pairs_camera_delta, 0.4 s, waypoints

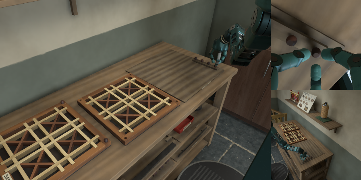R 532 -183 1385, 1 80 60, 71 42 -57, 22, tips 0 -19 153, 16 9 152, -17 10 152. Base. Camera 745, 0 -80 -60

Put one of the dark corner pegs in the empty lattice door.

position x=+1 y=+14 z=+11 rotation rx=+0.1 ry=+0.0 rz=+0.0 thumb thumb_x=+0 thumb_y=+0 thumb_z=+0 index index_x=+0 index_y=+1 index_z=+0 middle middle_x=+0 middle_y=+0 middle_z=+0
